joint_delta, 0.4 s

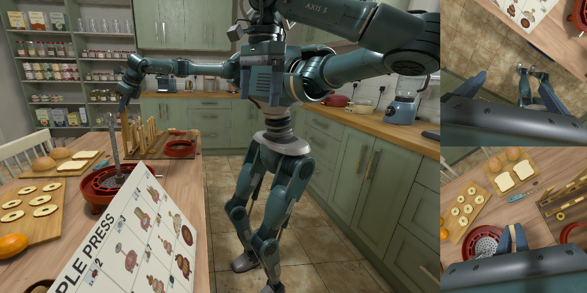R joints 91 36 -87 80 -117 89 -100, 619 -260 308, 37 -28 -88, -60 -80 0, 10. L joints 125 73 -96 122 114 -108 52, 329 307 420, 0 0 -100, 0 -100 0, 110. Torso joints 463. Base. Camera 644 739 490, -42 -84 -35, -90 44 2

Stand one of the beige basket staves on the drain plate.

R469406493439503389337491 B500500500
